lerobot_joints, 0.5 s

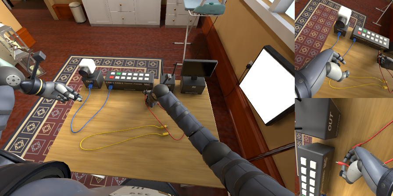R joints 36 -4 -50 71 21 -68 155, 600 116 798, 42 80 -43, 6 -49 -87, 0, tips 17 35 106, 19 56 108, 7 45 63, -10 43 56, -22 42 51. L joints -18 49 35 122 74 -90 71, 402 358 963, 3 -73 -68, -63 -54 56, 13, tips 15 -27 124, 15 -67 125, 6 -44 74, -10 -40 66, -21 -39 59. Torso joints 703. Base. Head 12 53. Camera 142 -14 1409, 58 15 -80, 21 -98 -2
{"right_j1.pos": 36.1, "right_j2.pos": -3.6, "right_j3.pos": -49.8, "right_j4.pos": 71.1, "right_j5.pos": 20.7, "right_j6.pos": -67.9, "right_j7.pos": 155.4, "right_grip.pos": 0, "right_thumb_x.pos": 17.2, "right_thumb_y.pos": 34.9, "right_thumb_z.pos": 106.3, "right_index_x.pos": 19.1, "right_index_y.pos": 55.7, "right_index_z.pos": 108.2, "right_middle_x.pos": 6.5, "right_middle_y.pos": 44.7, "right_middle_z.pos": 62.6, "right_ring_x.pos": -9.9, "right_ring_y.pos": 42.7, "right_ring_z.pos": 55.6, "right_little_x.pos": -21.8, "right_little_y.pos": 41.6, "right_little_z.pos": 50.6, "left_j1.pos": -17.9, "left_j2.pos": 49.3, "left_j3.pos": 34.7, "left_j4.pos": 121.7, "left_j5.pos": 73.7, "left_j6.pos": -90.3, "left_j7.pos": 70.6, "left_grip.pos": 14, "left_thumb_x.pos": 15.2, "left_thumb_y.pos": -26.8, "left_thumb_z.pos": 124.1, "left_index_x.pos": 15.4, "left_index_y.pos": -66.6, "left_index_z.pos": 125.1, "left_middle_x.pos": 6.3, "left_middle_y.pos": -43.8, "left_middle_z.pos": 73.9, "left_ring_x.pos": -9.7, "left_ring_y.pos": -40.0, "left_ring_z.pos": 66.3, "left_little_x.pos": -21.0, "left_little_y.pos": -39.2, "left_little_z.pos": 59.1, "t1.pos": 702.9, "forward.pos": 0.0, "left.pos": 0.0, "turn_left.pos": 0.0, "pan.pos": 12.4, "tilt.pos": 53.1}

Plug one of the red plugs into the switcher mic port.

{"right_j1.pos": 39.2, "right_j2.pos": -3.4, "right_j3.pos": -51.9, "right_j4.pos": 67.2, "right_j5.pos": 24.1, "right_j6.pos": -66.5, "right_j7.pos": 156.8, "right_grip.pos": 0, "right_thumb_x.pos": 19.1, "right_thumb_y.pos": 44.9, "right_thumb_z.pos": 101.3, "right_index_x.pos": 20.7, "right_index_y.pos": 45.7, "right_index_z.pos": 102.2, "right_middle_x.pos": 6.5, "right_middle_y.pos": 44.8, "right_middle_z.pos": 62.5, "right_ring_x.pos": -10.0, "right_ring_y.pos": 43.0, "right_ring_z.pos": 55.5, "right_little_x.pos": -21.4, "right_little_y.pos": 41.6, "right_little_z.pos": 50.5, "left_j1.pos": -17.9, "left_j2.pos": 49.3, "left_j3.pos": 34.6, "left_j4.pos": 121.6, "left_j5.pos": 73.7, "left_j6.pos": -90.2, "left_j7.pos": 70.5, "left_grip.pos": 14, "left_thumb_x.pos": 15.4, "left_thumb_y.pos": -27.3, "left_thumb_z.pos": 123.9, "left_index_x.pos": 15.0, "left_index_y.pos": -66.9, "left_index_z.pos": 125.0, "left_middle_x.pos": 6.1, "left_middle_y.pos": -44.0, "left_middle_z.pos": 73.5, "left_ring_x.pos": -9.8, "left_ring_y.pos": -40.0, "left_ring_z.pos": 66.6, "left_little_x.pos": -21.2, "left_little_y.pos": -39.6, "left_little_z.pos": 58.8, "t1.pos": 703.1, "forward.pos": -0.1, "left.pos": 0.0, "turn_left.pos": 0.0, "pan.pos": 12.3, "tilt.pos": 53.1}
